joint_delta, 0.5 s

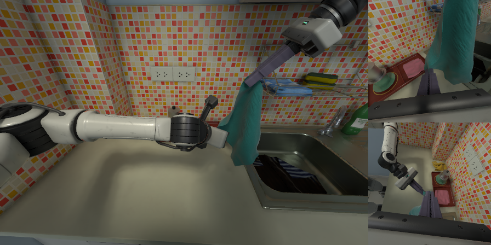R joints 133 39 -113 67 -36 79 125, 561 -169 356, 23 59 -77, 97 -19 15, 2. L joints 95 17 -94 103 -139 59 72, 575 -100 152, 72 -44 -54, -53 -85 -1, 2. Torso joints 362. Base. Head 3 31. Camera 160 4 454, 85 4 -52, 5 -100 0

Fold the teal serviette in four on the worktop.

R447548531532537445445501 L579610483468832375134501 T499 B500500500 E500501
